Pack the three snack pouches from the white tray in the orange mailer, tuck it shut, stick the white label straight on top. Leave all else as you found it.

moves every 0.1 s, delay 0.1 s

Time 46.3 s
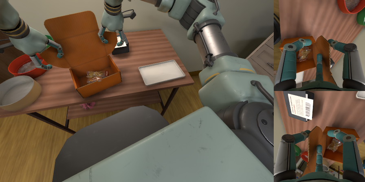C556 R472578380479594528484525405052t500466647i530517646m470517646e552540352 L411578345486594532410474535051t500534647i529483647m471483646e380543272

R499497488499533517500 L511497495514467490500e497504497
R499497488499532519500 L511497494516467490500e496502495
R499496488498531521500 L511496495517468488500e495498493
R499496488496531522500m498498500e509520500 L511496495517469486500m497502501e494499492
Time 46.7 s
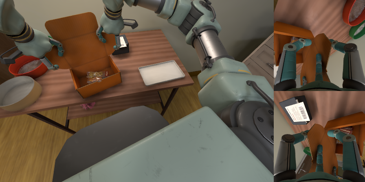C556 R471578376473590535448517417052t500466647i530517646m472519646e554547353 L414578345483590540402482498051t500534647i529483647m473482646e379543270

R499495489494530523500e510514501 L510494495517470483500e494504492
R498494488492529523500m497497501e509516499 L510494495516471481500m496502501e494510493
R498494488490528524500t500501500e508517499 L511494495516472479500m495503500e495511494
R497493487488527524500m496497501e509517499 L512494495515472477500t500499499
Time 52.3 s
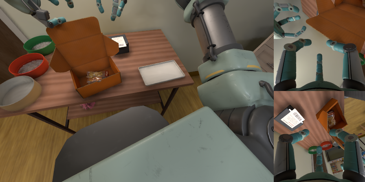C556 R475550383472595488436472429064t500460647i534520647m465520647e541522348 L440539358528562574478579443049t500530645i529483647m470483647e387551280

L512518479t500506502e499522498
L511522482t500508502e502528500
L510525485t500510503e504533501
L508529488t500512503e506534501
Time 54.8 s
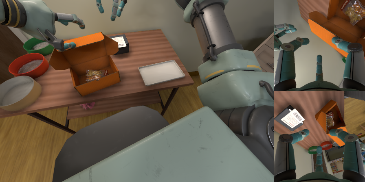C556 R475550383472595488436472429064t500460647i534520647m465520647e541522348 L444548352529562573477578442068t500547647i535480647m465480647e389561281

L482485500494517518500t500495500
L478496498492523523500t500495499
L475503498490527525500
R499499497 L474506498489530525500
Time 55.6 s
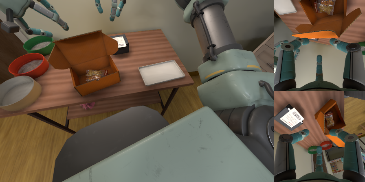C556 R473550381472595489436472428064t500460647i534520647m465520647e541522348 L430548351526587543420544459064t500540646i535480647m465480647e386536277

R467499469505501503500 L479506498491528514500
R472499474504501503500 L484504498493521511500
R483499483 L491502498496513507500
hold
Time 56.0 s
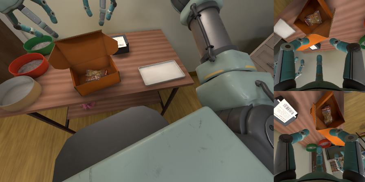C556 R463550373469595494436475428064t500460647i534520647m465520647e539525349 L423550351522594526406527481064t500540646i535480647m465480647e388528277

R498499496501500501500
hold
hold
hold
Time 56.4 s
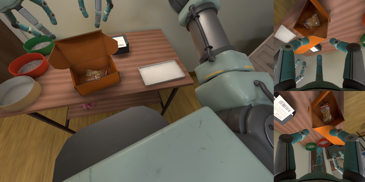C556 R462551372468595495436475428064t500460647i534520647m465520647e539525349 L423551350521595525404525484064t500540646i535480647m465480647e388528277

R500504500500503501500 L499505503501500499500
R500510501500507502500 L498511507
R500520501497507500500 L498520507499500497500
R500526501494505498500 L499525505495500496500
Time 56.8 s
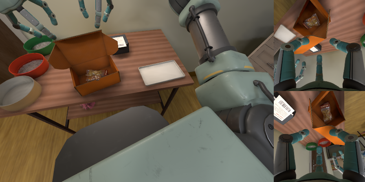C556 R461552372467594497433474430064t500460647i534520647m465520647e540528350 L422553352522594525405526484064t500540646i535480647m465480647e388530278

R500530501491502496500 L499530502492500495500
R500530500490500495500 L499531501490500495500
R500528500491500495500 L499529500491500495500
R500524499492501496500 L500525500492499496500
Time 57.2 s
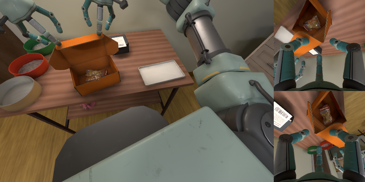C556 R461562372470595489430470435064t500460647i534520647m465520647e538533351 L422562353527595517406530482065t500540646i535479646m465480647e389535280

R500519497494504499500 L502519498496496496500i499501500
R501513495496508502500 L504514496500492496500
R501508493499511505500 L506509495504489497500
R501503492501512507500 L507504495506488497500
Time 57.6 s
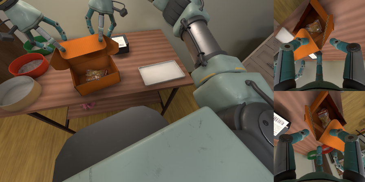C556 R461568372471594484427467440064t500460647i535520647m465520647e539537352 L422568352531594514409533476065t500540646i536480646m465480647e388540280

R499501491501512506500 L507502496506488498500i498500500
R498500492500512505500e508520502 L507501498504488498500
R496500493500511504500 L508500499503489498500
R495500493499511503500 L508500500502489498500i498500501
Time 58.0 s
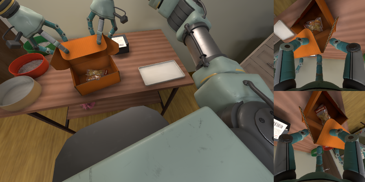C556 R461569370463592489422463450064t500459647i535520647m465520647e543543353 L424569352531592523413537467065t500540646i536480646m465480647e385545278

R494500493499509502500 L509500501502491498500i497500501
R494500493499508502500t500502500 L509500501502492499500i497500500m501501500
R493500493 L510500502502494499500t500495500i494503499m506503499
R493500493500504501500t500504499 L510500503501495499500t500493499i492504498m508504498
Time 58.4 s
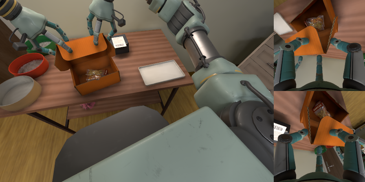C556 R459569368460591493418461458066t500457647i535520647m465520647e543545353 L426569352530591527418539459065t500542646i535480647m466480647e385547278

R494500494t500505499 Lt500492499
Lt500493499i495501499
Rt500507499 Lt500494499i497499500m501501500
R498500497 L503499500501500500500t500496500i499498501m498499501
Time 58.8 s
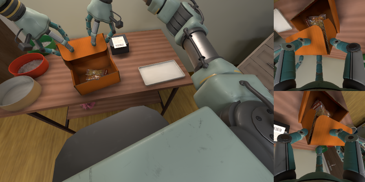C556 R458569367460591494417461461066t500457647i535520647m465520647e542546353 L428569353530591528419540457056t500541647i532484645m473484645e386547279

Rt500508499 Lt500497500i500497501m497498501
Rt500508499 Lt500498500i501497501m496498501
Rt500509499 Li502498500
Lm497499500
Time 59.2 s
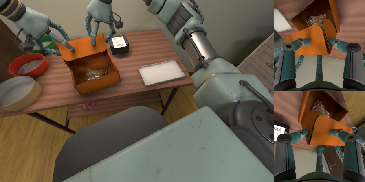C556 R458569367460591494417461461065t500458647i535520647m465520647e542546353 L428569353530591528419540457060t500542647i533481646m470482646e386547279

Rt500509499 Lt500497499
hold
Rt500509499 Lt500496499i499501500m501500500
R499499497501500501500 L502500499502500501500t500492499i495503500m505502499
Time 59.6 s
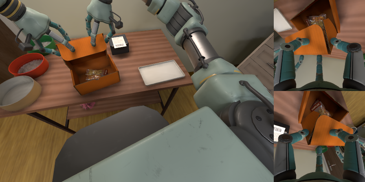C556 R458569367460591494417461461064t500459647i535520647m465520647e542546353 L428569353530591528419540457064t500543647i534481646m468482646e386547279

R500501495505501503500 L504501498506500502500t500491499i494503500m506503499e498511499
R502503491508501504500 L505504495509501504500
R504508485509499502500 L509509490507503507500t500493499i496503499
R506514480509497499500 L511514485505504509500t500495499i498502499m499500500
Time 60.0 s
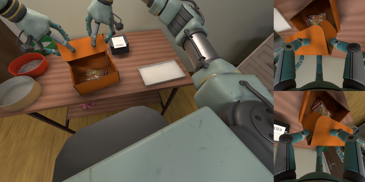C556 R458570366457590499417461460063t500461647i535520647m465520647e545548353 L429570352527590533418540459056t500540646i532482646m473484645e384550277

R507520476511497498500 L514520481505503511500t500497500i500501500m497499501
R508525474513499498500 L515525479508501512500t500498500i501500501m496498501
R507528474515502500500t500505499 L515528478510498512500t500498500i501499501
R507529475515504501500 L515530479511496511500t500498499i500498500m497498500
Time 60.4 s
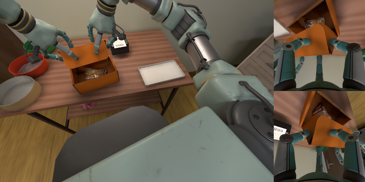C556 R461576360459591510417468454063t500462647i535520647m465520647e549552353 L432576347517591538413532463059t500541647i534483646m470483646e382554275

R506531478513506503500t500504499 L514531481510493509500i500498500
R505531481511508504500 L512530484510492507500t500498500i499498500
R506530485509508505500t500504499 L508529486510491504500t500495500i495499500m502501500
R506527489507508506500 L504526488510492502500t500491499i490502499m506504499
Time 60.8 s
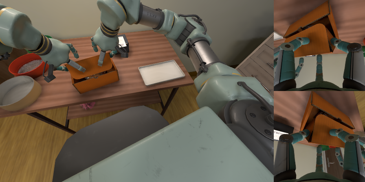C556 R463585355458587526415472456063t500462646i536520647m465520647e552559353 L435586342505588548412527460064t500543647i536482646m468482646e381560273

R506523492506506507500t500503499 L502522490510493500500t500489498i489503498m508504498
R506518494504505506500 L501518492508495499500i492505498
R504512497503503504500t500501500 L500516495t500496499i495504499m507504499
Lt500500501i498502500m508504499
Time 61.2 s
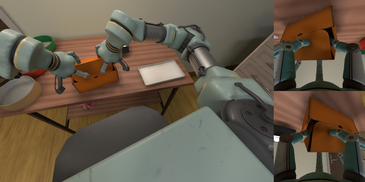C556 R464592353454582535414469460065t500463646i535520647m461523647e555565352 L435591339502581558415531458060t500536645i531481645m464479646e379567270

Rt500499500m506496499 L499510499499498500500t500501501i500502501m508504500
Rt500499500m508494499 Li500501501
Rm505496500 Lt500501500i501500501m508505500
Rt500504499i495497499m506496499
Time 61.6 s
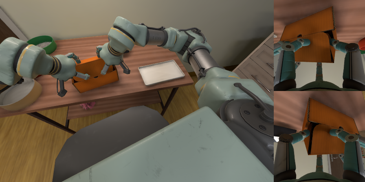C556 R465592353453580536414468460068t500462646i535520646m459524647e556566352 L435592339501580560416533458064t500538647i532481646m461477646e379567269

Rt500506499i492496499m508495499 Lm508506500
Rm509495499 Lt500499500i498500500m509507500
Rm510495499 Lt500496499i494502499m512509499
Rt500503500m511495499 Lt500495499i493503499m514510499
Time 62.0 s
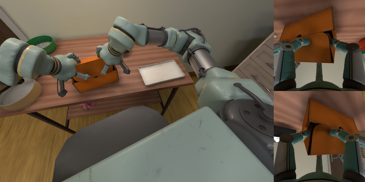C556 R465592353453581536414468460066t500465646i534520646m458524646e556566352 L435592339501580560416533458066t500539647i533481646m460476646e379568269

Rm510496500
Rm510496499 Lm514510498
Lt500498500i495501499m512509499
Lt500499500i496500499m511507499
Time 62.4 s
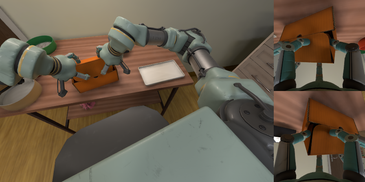C556 R464592353453581536414467460066t500465646i534520647m458524646e556566352 L435592339501580560415533458064t500537646i533481646m460477646e379568269

R500502500m511495499 L500505500t500497499i492502498m514509498
R499499501 L500501501498500501500
R498497502500500499500 L499498502499500501500
R498496503501500500500m511496499 L499498503501500502500i492501499m514509499
R498497502502500500500i493498498 L499499502503499502500m513508499
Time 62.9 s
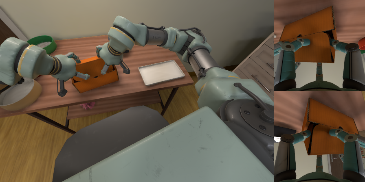C556 R464592353453581536414468460064t500465646i533519646m459524646e555565352 L435591340501580560415532458062t500537646i531482645m462478646e379567269

R499498501503500501500 L500500501504499503500i494500499
R499499500503500501500i496500499m508496499 L501502499505500502500e498500497
Rt500506499i496498500m507495499 L501502499503500502500m508506498
R500499499 L500502499502500501500i497500500m507505499
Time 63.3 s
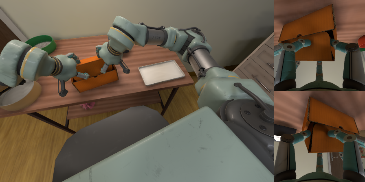C556 R464592354452579538414468460058t500465646i529517645m464522646e556565352 L435591340499577563415532459057t500537646i529482645m465480647e379567268

Rt500507499 L500501499t500497500
Ri495498499m505496499 Lt500496499i497501499m509505498
R500499499 Li497502499m509506498
Lt500495499i496503499m511507498
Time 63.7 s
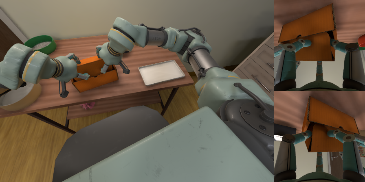C556 R464592354452579538414468459054t500468646i529517646m465521646e556566352 L435592340498576564414532460057t500536646i528482645m465480646e378566268

Lt500494499i495504499m512508498
Lt500493498i494504498m512508497
Rt500506498i496498499m506495499 Lm512509497
Rt500505499i497499500m505496500 Lt500497499i497501499m509507498
